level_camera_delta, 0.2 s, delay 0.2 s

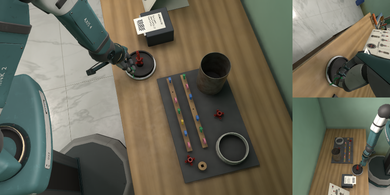R -124 863 442, 39 88 -28, -10 34 93, 0, tips 15 40 124, 24 50 125, 7 52 125. Base. Camera 945, -8 93 36, 100 8 0

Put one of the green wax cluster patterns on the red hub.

R477504536486469499500t500504499i499497499m499498499 B500500500
